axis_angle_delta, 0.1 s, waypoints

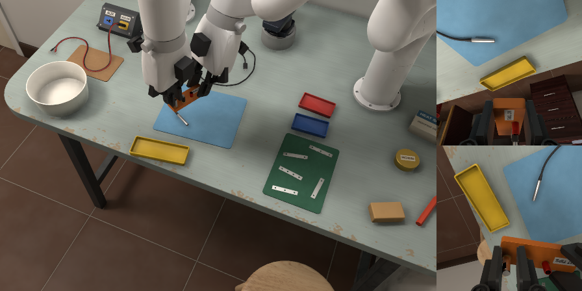R 472 -49 988, -1 0 -100, -99 16 1, 14. L 403 -20 972, 40 -14 -91, 33 94 0, 29. Camera 949 336 1679, -49 -28 -83, -51 86 1

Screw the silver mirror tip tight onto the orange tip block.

right position: 0.6 0.2 0.0; rotation: 0.00 0.00 1.00 44.8
left position: -0.1 0.0 0.0; rotation: 0.68 0.67 -0.30 0.3; gripper: 0.0
